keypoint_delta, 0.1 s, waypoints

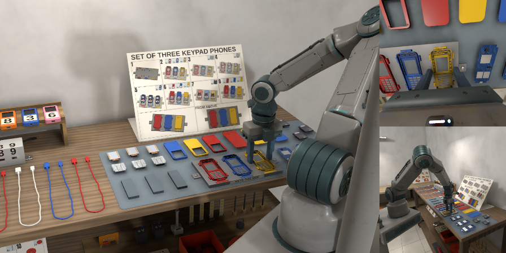R 226 690 1187, 1 100 0, 93 -1 36, 55. Base. Camera 716, 1 44 90, 100 -2 0

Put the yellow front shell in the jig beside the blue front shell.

R500496499500500502500500502 B500500500
